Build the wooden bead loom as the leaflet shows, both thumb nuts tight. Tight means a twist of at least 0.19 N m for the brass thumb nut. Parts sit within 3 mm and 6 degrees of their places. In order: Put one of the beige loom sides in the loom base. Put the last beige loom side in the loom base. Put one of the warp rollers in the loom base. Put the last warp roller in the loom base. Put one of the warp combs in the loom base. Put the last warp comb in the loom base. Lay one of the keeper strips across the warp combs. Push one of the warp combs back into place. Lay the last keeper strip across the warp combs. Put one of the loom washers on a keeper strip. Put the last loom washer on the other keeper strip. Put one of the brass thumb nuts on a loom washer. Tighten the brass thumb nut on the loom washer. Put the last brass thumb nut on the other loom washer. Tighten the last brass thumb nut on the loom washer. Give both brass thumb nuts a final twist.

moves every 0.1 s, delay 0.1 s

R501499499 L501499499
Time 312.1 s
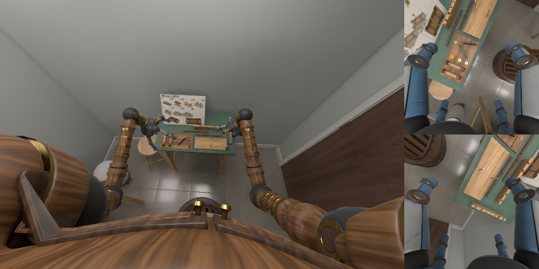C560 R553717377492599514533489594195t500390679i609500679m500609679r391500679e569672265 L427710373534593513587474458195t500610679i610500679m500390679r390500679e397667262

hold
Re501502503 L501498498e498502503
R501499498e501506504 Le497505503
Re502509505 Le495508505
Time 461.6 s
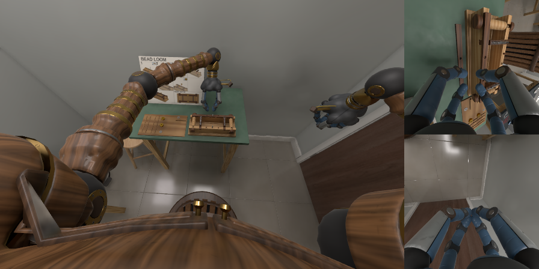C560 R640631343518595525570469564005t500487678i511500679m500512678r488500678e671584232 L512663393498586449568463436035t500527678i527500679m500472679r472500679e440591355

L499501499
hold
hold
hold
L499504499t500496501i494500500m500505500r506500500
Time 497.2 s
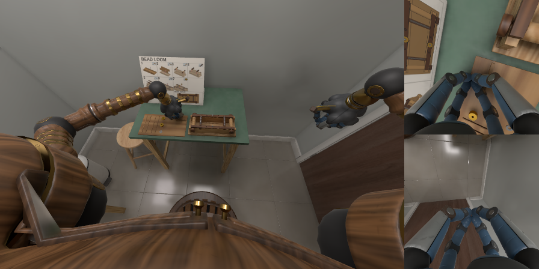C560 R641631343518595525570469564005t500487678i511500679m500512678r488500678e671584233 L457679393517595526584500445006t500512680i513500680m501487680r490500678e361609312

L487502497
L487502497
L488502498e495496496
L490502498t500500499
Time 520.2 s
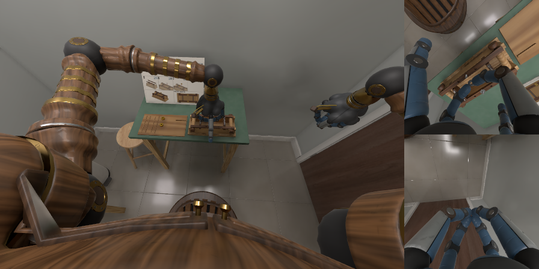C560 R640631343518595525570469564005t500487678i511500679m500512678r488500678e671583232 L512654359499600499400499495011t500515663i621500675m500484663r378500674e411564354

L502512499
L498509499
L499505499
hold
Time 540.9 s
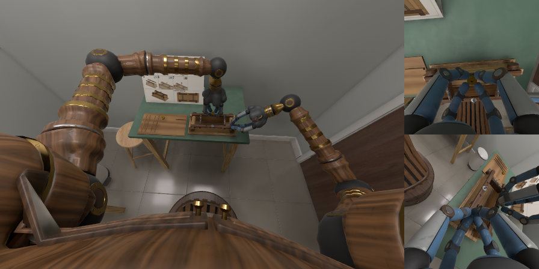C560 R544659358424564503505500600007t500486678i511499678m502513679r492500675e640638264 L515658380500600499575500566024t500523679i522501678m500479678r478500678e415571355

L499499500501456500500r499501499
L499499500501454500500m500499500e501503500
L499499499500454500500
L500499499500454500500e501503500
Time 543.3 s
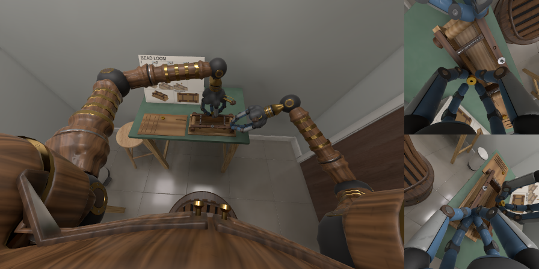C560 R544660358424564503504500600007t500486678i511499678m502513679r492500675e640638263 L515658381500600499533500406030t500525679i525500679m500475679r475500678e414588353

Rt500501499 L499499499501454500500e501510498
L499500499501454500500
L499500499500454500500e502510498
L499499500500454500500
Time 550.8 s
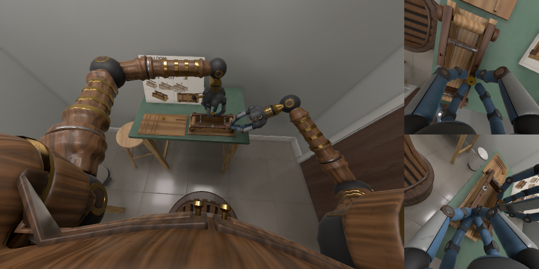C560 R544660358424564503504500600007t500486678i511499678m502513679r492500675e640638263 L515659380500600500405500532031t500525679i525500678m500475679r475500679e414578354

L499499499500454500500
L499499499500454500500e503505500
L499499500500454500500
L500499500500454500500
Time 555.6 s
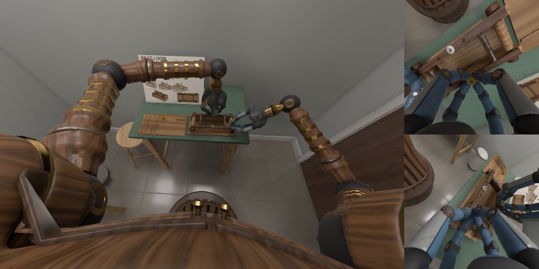C560 R544660358424564503504500600007t500486678i511499678m502513679r492500674e640638263 L515659380500600500400500502018t500519678i520500677m500481678r481500678e414579354

L499498499500546500500
L499498499500546500500e502495501
L498498499500545499500
L498498499500545499500e501494501
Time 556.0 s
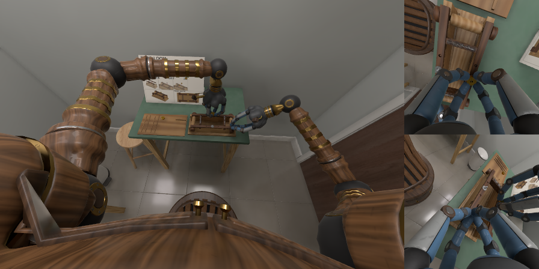C560 R544660358424564503504500600007t500486678i511499678m502513679r492500674e640638263 L515659380500600500425500566018t500519678i520500677m500481678r481500678e414577355

L499498499500546500500
L499498499501546500500
L498498499500546500500e500497500
R498501499 L498498499500546500500
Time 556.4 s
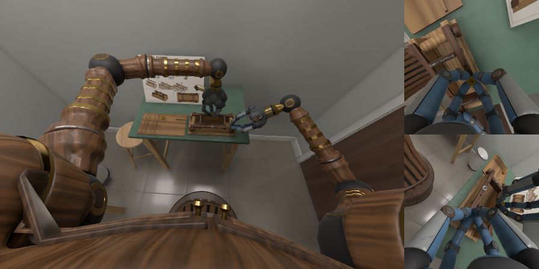C560 R544660358424564503504500600007t500486678i511499678m502513679r492500674e640638263 L515659380500600500486500599018t500519678i520500677m500481678r481500678e415574355

L499498499500546500500e503496501
L499498499500545499500e502494501
L499498499500545499500
R498502499 L499498499500546500500
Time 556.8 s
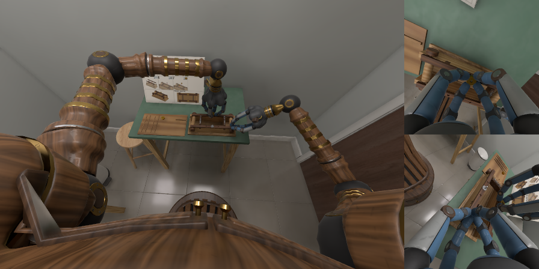C560 R544660358424564503504500600007t500486678i511499678m502513679r492500674e640638263 L515659380500600500554500584018t500519678i520500677m500481678r482500678e415573355

L499498500500546500500e503497501
L499498500500540500500
L499498499501522500500
hold
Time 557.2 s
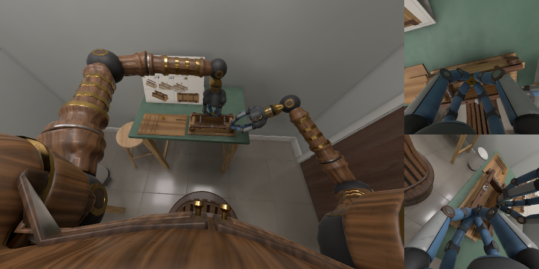C560 R544660358424564503505500600007t500486678i511499678m502513679r493500674e640638263 L515659380499600500590500544018t500519678i520500677m500481678r482500678e415571355

L499498500500501499500
hold
hold
L499498499500497500500t500490495i486500493m500515492r514501492
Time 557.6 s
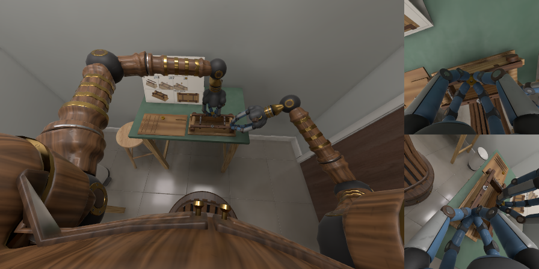C560 R544660358424564503505500600007t500486678i511499678m502513679r492500674e640638263 L515659380500600500590500543018t500519678i520500677m500481678r481500678e415572355

L499498499500495500500t500498499i497500499m500504499r503500499
Rr495500503 L499498500500493500500t500501500i501500500m500499500r499500500
L499499500500489500500t500501500r499500500e504499501
L499499499500480500500t500502499i501500499m500499499r499501499
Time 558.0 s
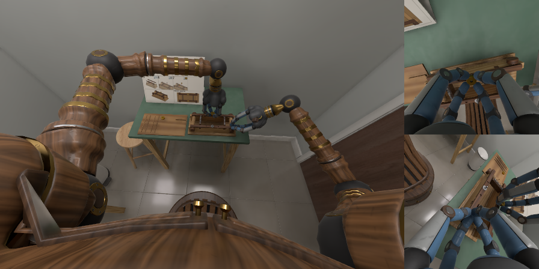C560 R544660358424564503505500600007t500486678i511499678m502513679r492500674e640638263 L515659381500600500585500553022t500521679i521501678m501479679r479499679e415571355

L499499499500471500500t500502499i502500499m500498499r498501499
L499500499500462500500t500503499i503500499m499498499r498501499e501503500
L499500499500456500500t500502500r498500500
L499499499500455500500i501500501m500498501r498500501
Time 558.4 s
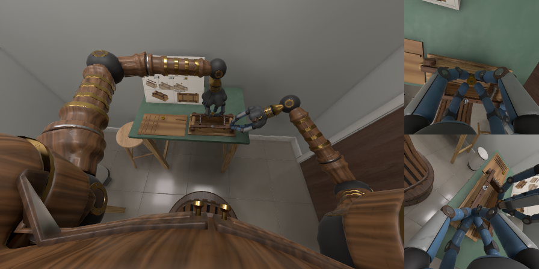C560 R544660358424564503504500600007t500486678i511499678m502513679r492500674e640638263 L515659381500600500544500590027t500524678i524501677m500477678r477500678e415573355

L499499499500454500500t500501501m500498501r498500501e501504500
L499499499500454500500i501499502r498500501
L499499499500454500500e502505500
Rm500496498 L499500499500454500500m500499500
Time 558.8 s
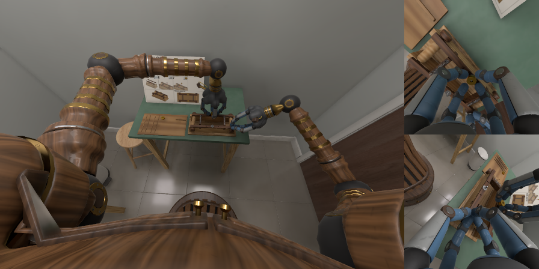C560 R544660358424564503504500600007t500486678i511499678m502513679r492500674e640638263 L515659380500600500474500597030t500525679i525500679m500475679r475500679e414575355

L499500499500454500500e502505500
L499500499499454500500
L499499499499454500500e501503500
L499499499500454500500
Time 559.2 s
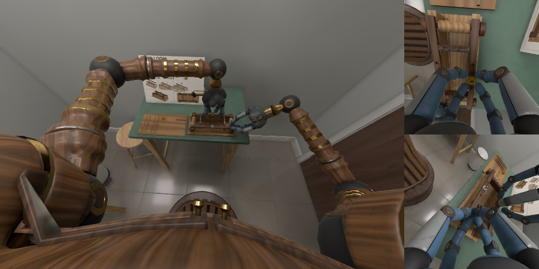C560 R544660358424564503505500600007t500486678i511499678m502513679r493500674e640638263 L515659380500600500417501556031t500525679i526500679m500475679r475500679e414576355

L499499500500454501500
L499500499500454500500e503507500
L499500499500454500500
L499499499500454500500e500507499
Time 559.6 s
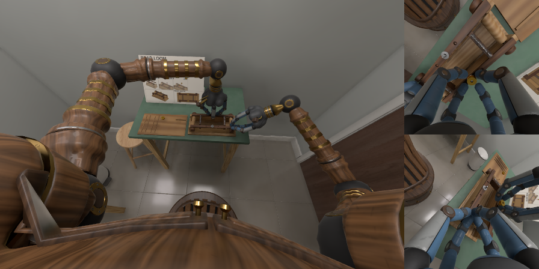C560 R544660358424564503505500600007t500486678i511499678m502513679r493500674e640638263 L515659380500600500401500488031t500525679i526500679m500475679r475500679e414579354

L499499499500454500500
L499499499500454500500e501508499
L499500500500454500500
L499499500500454500500e500506499
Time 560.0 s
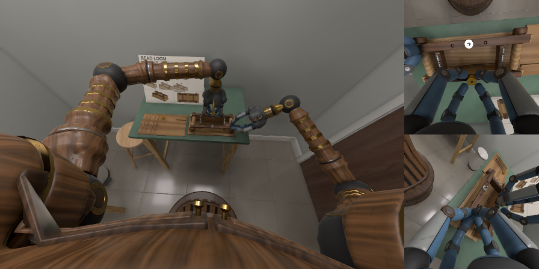C560 R544660358424564503504500600007t500486678i511499678m502513679r493500674e640638263 L515659381500600500433500426031t500525679i525500679m500475679r475500679e414583354

L499500499500454500500
L499499499500454500500e501508499
L499499499500454500500
L499499499500455500500e501507499
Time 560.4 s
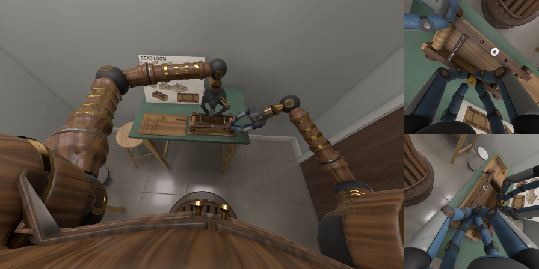C560 R544660358424564503505500600007t500486678i511499678m502513679r493500674e640638263 L515659381500600500489500401031t500525679i525500679m500475679r475500679e414585353

L499500499500455500500
L499500499500454500500
L499500499500454500500e501510498
L499499499501454500500
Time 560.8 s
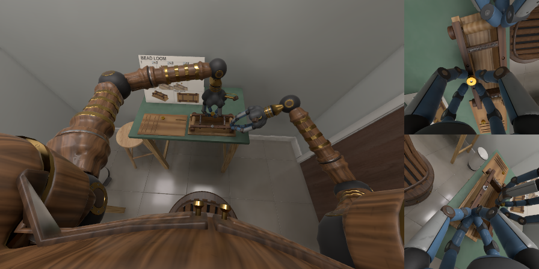C560 R544660358424564503504500600007t500486678i511499678m502513679r493500674e640638263 L515659380500600500563500423031t500525679i525500679m500475679r475500679e414590353

L499499499500454500500e501509498
L499500499500454500500
L499499500500458500500
Rm500497498 L499500499500476500500e501505499
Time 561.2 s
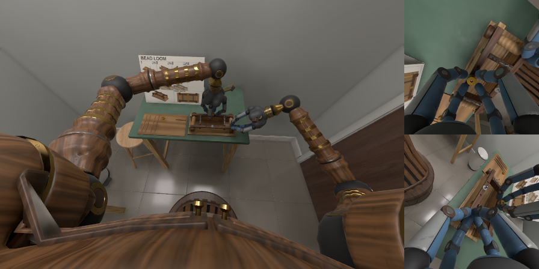C560 R544660358424564503504500600007t500486678i511499678m502513679r493500674e640638263 L515659380500600499598500481031t500525679i525500679m500475679r475500679e415595351

L499499499501493500500
L499499499
hold
Lt500497500i496500500m500503500r503500500
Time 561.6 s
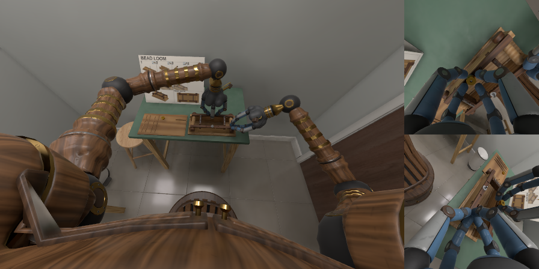C560 R544660358424564503504500600007t500486678i511499678m502514679r493501674e640638263 L515659380500600500599500487031t500525679i525500679m500475679r475500679e414594351

Rm500496498 Lt500495500i494500500m500505500r505500500
Li494500500m500505500r505500500
Lt500495500i494500499m500505500r505500500
Lt500501500i499500499m500503500r501500500
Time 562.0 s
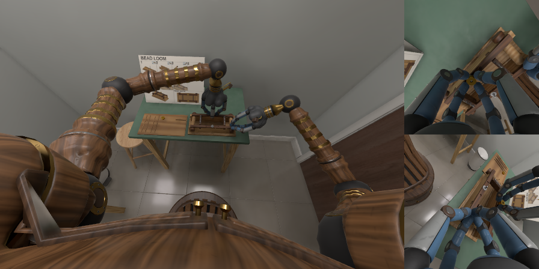C560 R544660358424564503504500600007t500486678i511499678m502514679r493501674e640638263 L515659381500600500599500487022t500520679i521500680m500479680r479500680e414594351

Lt500494497i489500494m500509495r510500495
Lt500488493i481500489m500518489r518500489
Lt500484490i475500485m500523485r523500485
L499499499500504500500t500490494i483500490m500515491r516500491
L499498499500522500500i483500491
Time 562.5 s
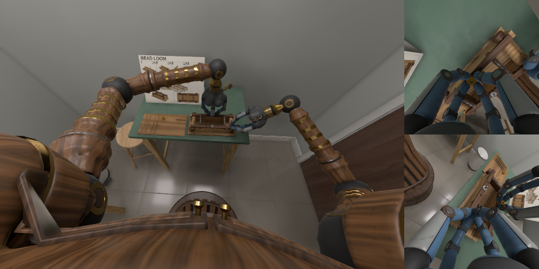C560 R544660358424564503504500600007t500486678i511499678m502514679r493501674e640638263 L515659380500600500599500486019t500519678i519500679m500481678r481500678e414594351

L499498499500540500500e502491503
L499499499500547500500t500489494i482501490m501516491
L499498499500548500500t500487493i479501488m501519489r520499488e501488503
L499498499500547500500t500486492i477502486m501521487r522499487
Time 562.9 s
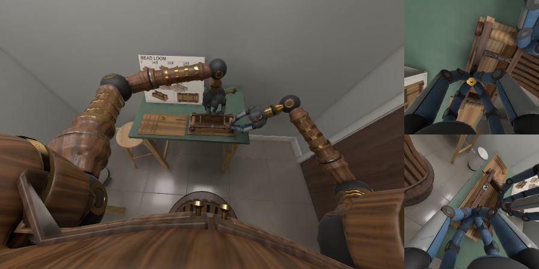C560 R544660358424564503505500600007t500486678i511499678m502514679r493501674e640638263 L515659380500600500574500433019t500519678i519499679m499481678r481501678e414589352

L499499499500547500500e500490502
L499498499499546499500
L499498499499546500500i477502487m502521488e501492502
L499498499500546500500
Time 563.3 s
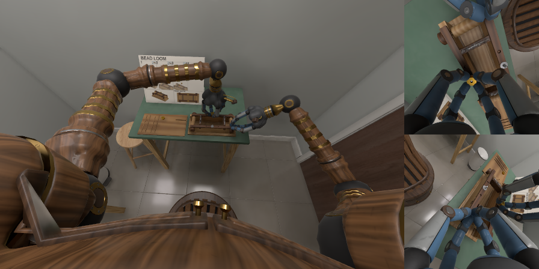C560 R544660358424564503504500600007t500486678i511499678m502514679r493501674e640638263 L515659380500600500511500401018t500519678i519499678m499481678r481501678e414586353

L499498499500546500500e502491502
L499498499500546500500
L499498499500545499500e500493501
L499498499500545499500
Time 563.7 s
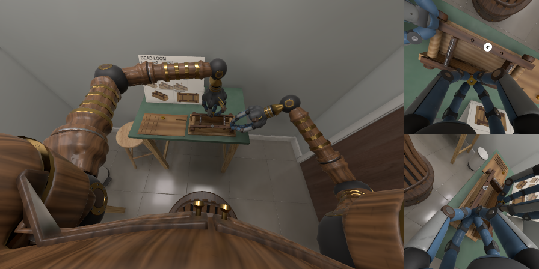C560 R544660358424564503504500600007t500486678i511499678m502514679r493501674e640638263 L515659380499600500451500413019t500519678i519499679m499481678r481501678e414583354

L499498499500546500500e503492502
L499498499500546500500
Rm500495498 L499498499500546500500e501494501
L499498499500546500500r522498486
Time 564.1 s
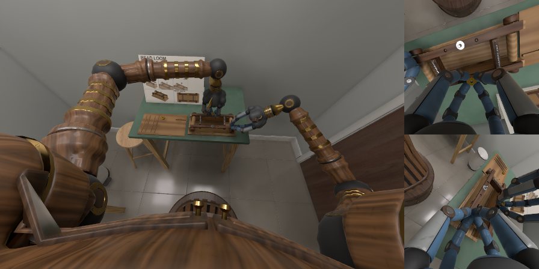C560 R544660358424564503505500600007t500486678i511499678m502514679r493501674e640638263 L515659380500600500406500465019t500519678i519499679m499481678r481501678e414580354

L499498499500546500500e502494501
L499498499500546500500
L499498499501546499500e501494501
L499498499501546499500
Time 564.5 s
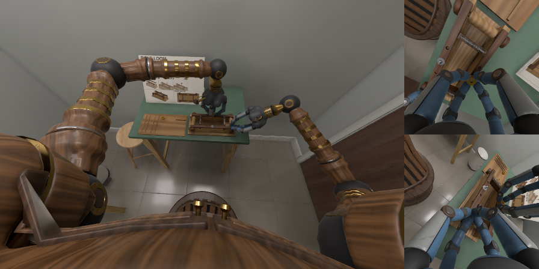C560 R544660358424564503504500600007t500486678i511499678m502513679r493500674e640638263 L515659380500600500410500543018t500519678i519500679m499481678r481500678e414577354

L499498499500545500500
L499498499500545500500e503496501
L499498499500546500500
L499498499500546500500e503496501
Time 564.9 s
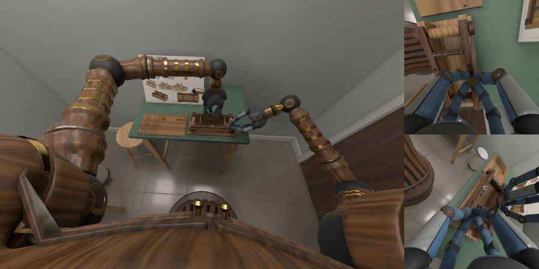C560 R544660358424564503504500600007t500486678i511499678m502513679r493500674e640638263 L515659380500600500459500591019t500519678i519500679m500481678r481500678e415575355

L499498499500546499500e502494501
L499498499500546499500
L499498499501546499500i477503486m503521487r522498487
L499498499501546499500e500497500
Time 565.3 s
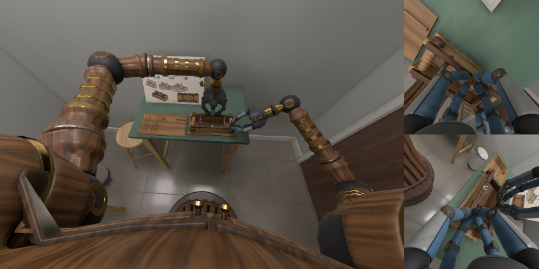C560 R544660358424564503505500600007t500486678i511499678m502513679r493500674e640638263 L515659380500600500529500596019t500519678i519500679m500481678r481500678e415573355

L499498499500545500500
L499498499500545500500e503497501
L499498499500541500500
L499498499500525500500
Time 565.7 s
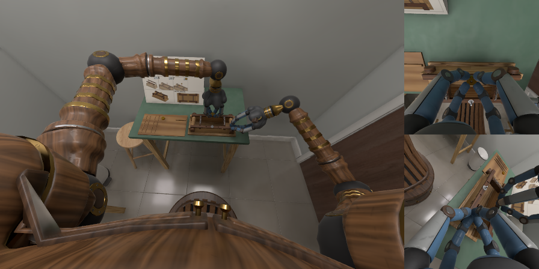C560 R544660358424564503505500600007t500486678i511499678m502513679r493500674e640638263 L515659380500600500583500555018t500519678i519500679m500481678r481500678e415572355

hold
hold
hold
hold
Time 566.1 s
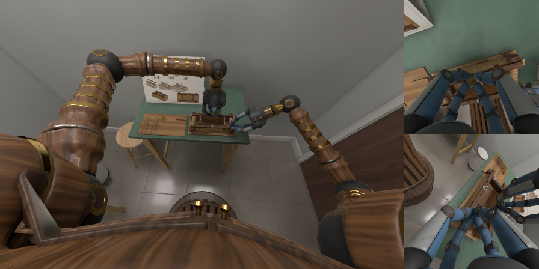C560 R544660358424564503504500600007t500486678i511499678m502513679r493500674e640638263 L515659380500600500590500543019t500519678i519501679m501481678r481500678e415572355

hold
R499502499 L499497499
hold
Li477501486m501521488r522500487
Rr494500503
hold
Lt500490495i483501491m501515492r516500492
L499497499500498499500t500497499i495500498m500504498r505500498
L499497499500495499500t500501500i501500500m500499500r499500500
L499498499500492500500t500501499e504499501
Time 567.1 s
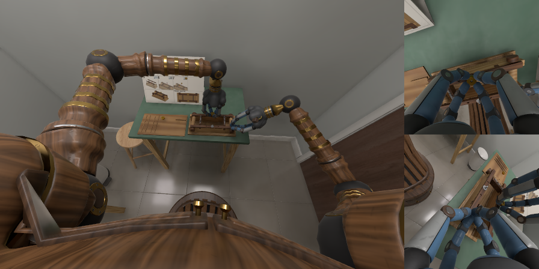C560 R544660358424564503504500600007t500486678i511499678m502513679r493501673e640638263 L515659380500600500589500546022t500521679i521500680m501479679r480500679e414572355

L500499499500488500500t500501499i501500499m500499499r499500499
L500499499500480500500t500502499i502500499m500498499r498500499
L499499499500470500500i502500499m500498499r497500499e501503500
L499500500500461500500t500501500m500498500r498500500
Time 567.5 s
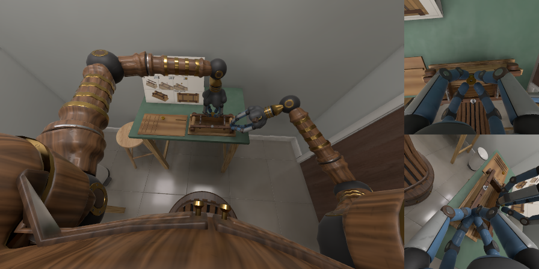C560 R544661358424564503504500600007t500486678i511499678m502513679r493501673e640638263 L515659380500600500570500571026t500523678i523501679m501478678r478500678e415572355

L499500500500456500500i503500500r498500500e501504500
L499500499500455500500t500501501m500498501r498500501
L499499499500454500500t500502501m499498501e501504500
R498502499 L499499499500454500500i500499500
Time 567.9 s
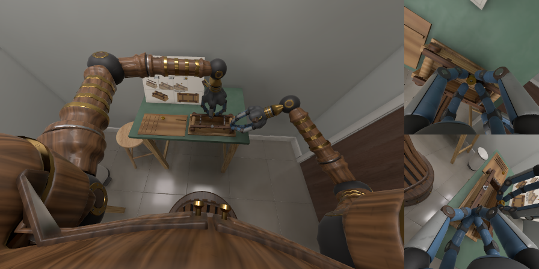C560 R544660358424564503504500600007t500486678i511499678m502513679r493501673e640638263 L515659381500600500508500600029t500524678i526501679m500475678r475500678e415573355

L499499499500454500500e501504500
L499500498499454500500
L499499499500454500500e501503500
L499499500500454500500
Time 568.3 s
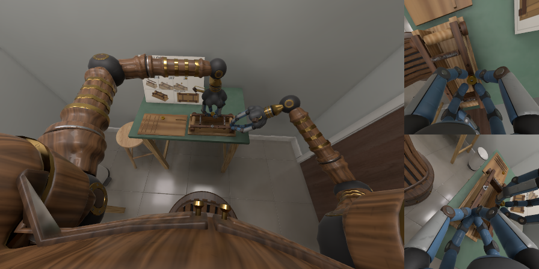C560 R544660358424564503504500600007t500486678i511499678m502513679r493501673e640638263 L515659380500600500448500586030t500525679i525500679m500475679r475500679e414575355

L499499500500454500500
L499500499500454500500e502505500
L499500499500454500500
L499499499500454500500
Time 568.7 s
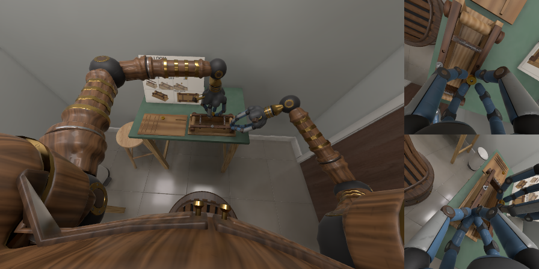C560 R544660358424564503504500600007t500486678i511499678m502513679r493501673e640638263 L515659381500600500403500522030t500525679i525500679m500475679r475500679e414577355

L499499499499454500500e503506500
L499499499499455500500
L499500499500455500500e502505500
L499500499500454500500
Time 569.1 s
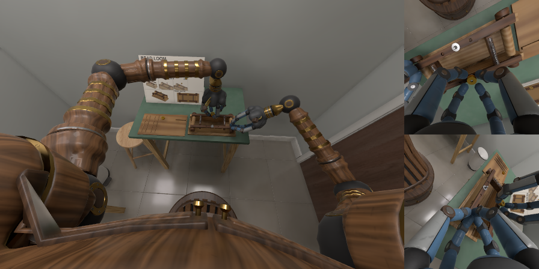C560 R544660358424564503504500600007t500486678i511499678m502513679r493501673e640638263 L515659380500600500411500454030t500525679i525500679m500475679r475500679e414579354

L499499500500454500500
L499499500500454500500e501508499
L499500499500454500500
L499500499500454500500e501507499
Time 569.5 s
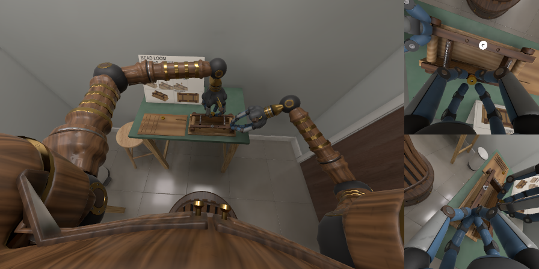C560 R544660358424564503504500600007t500486678i511499678m502513679r493501673e640638263 L515659381500600500463500407030t500525679i525500679m500475679r475500679e414583354

L499500499500454500500
L499499499500454500500e502508499
L499499499500454500500
L499499499500454500500e502508499
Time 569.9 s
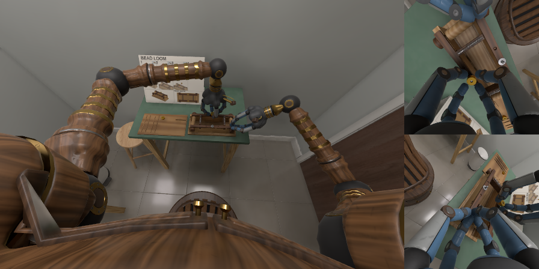C560 R544660358424564503504500600007t500486678i511499678m502513679r493501673e640638263 L515659381500600500533500406030t500525679i525500679m500475679r475500679e414587353

L499500499500454500500
L499499500501454500500
L499499499501454500500e501509498
L499500498500454500500
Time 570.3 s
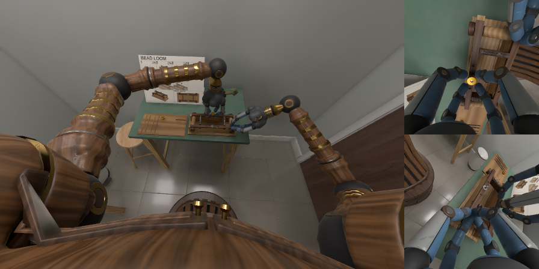C560 R544660358424564503504500600007t500486678i511499678m502513679r493501673e640638263 L515659380500600500587500451030t500525679i525500679m500475679r475500679e414591352

L498499500500460500500
L499500500500478500500e502503500
L499500499
hold
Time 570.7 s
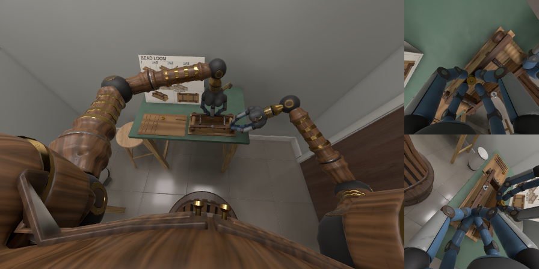C560 R544660358424564503505500600007t500486678i511499678m502513679r493501673e640638263 L515659381500600500599500486030t500525679i525500679m500475679r475500679e414593352

hold
L499499499500500500500
Lt500499500m500501500r501500500
Lt500495500i496500500m500505500r504500500
hold
Lt500495500i495500500m500505500r505500500
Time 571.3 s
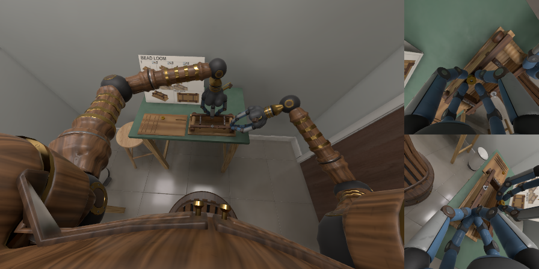C560 R544660358424564503504500600007t500486678i511499678m502513679r493501673e640638263 L515659380500600500599500486025t500522679i524500679m500477679r477500679e414592352

Li495500500m500505500r505500500
Lt500501500i498500500m500500499r505500500
Lt500495497i493500496m500508496r506500496
Lt500488494i485500491m500516491r515500491
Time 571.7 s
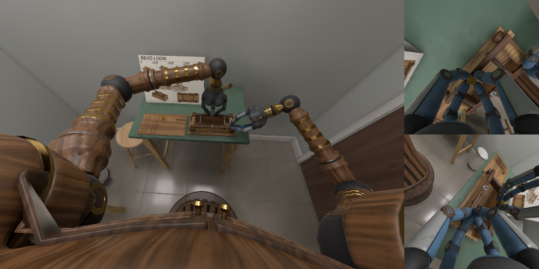C560 R544660358424564503504500600007t500486678i511499678m502513679r493501673e640638263 L515658380500600500599500486022t500521679i521500680m500479680r480500680e414592352

L499500500500501500500t500483491i477500486m500524486r522500486
L499499499500515500500
L499499499500534500500
L499500499500545500500e500491502
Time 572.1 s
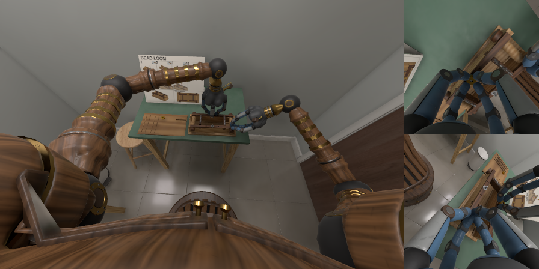C560 R544660358424564503504500600007t500486678i511499678m502513679r493501673e640638263 L515659380500600500595500470018t500519678i519500678m499481678r481500678e415592352

L499499499500548500500
L499499499500548499500e500490502
L499500499500548499500
L499499500500548500500e501491502
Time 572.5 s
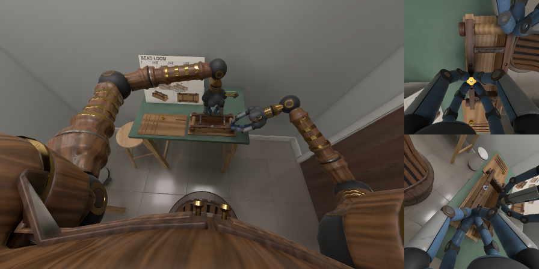C560 R544661358424564503504500600007t500486678i511499678m502513679r493501673e640638263 L515659380500600500550500414018t500519678i519499678m499481678r481500678e414587353

L499499500500548500500
L499500499500547500500e501492502
L499499499500546500500
L499499499500546500500e503492502
